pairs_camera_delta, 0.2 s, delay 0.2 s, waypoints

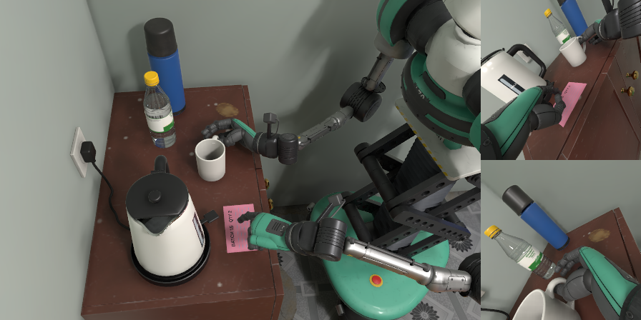R -87 -59 1062, -96 27 5, -17 -71 69, 17, tips 15 31 124, 24 63 125, 6 63 125, -10 40 66, -22 39 59. L 47 183 901, -19 52 83, 84 52 -13, 0, tips 33 -78 94, 29 -110 121, 5 -40 64, -10 -38 58, -22 -38 54. Camera 837, 1 -63 -77

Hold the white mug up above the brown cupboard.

R: position x=+6 y=+1 z=-2 rotation rx=+0.0 ry=+0.3 rz=+0.3 thumb thumb_x=+0 thumb_y=+0 thumb_z=+0 index index_x=+0 index_y=+0 index_z=+0 middle middle_x=+0 middle_y=+0 middle_z=+0 ring ring_x=+0 ring_y=+0 ring_z=+0 little little_x=+0 little_y=+0 little_z=+0 | L: position x=+0 y=+1 z=+1 rotation rx=+0.0 ry=-0.2 rz=-0.8 thumb thumb_x=+0 thumb_y=+0 thumb_z=+0 index index_x=+0 index_y=-1 index_z=+0 middle middle_x=+0 middle_y=+1 middle_z=+1 ring ring_x=+0 ring_y=+0 ring_z=+2 little little_x=+0 little_y=+0 little_z=+0
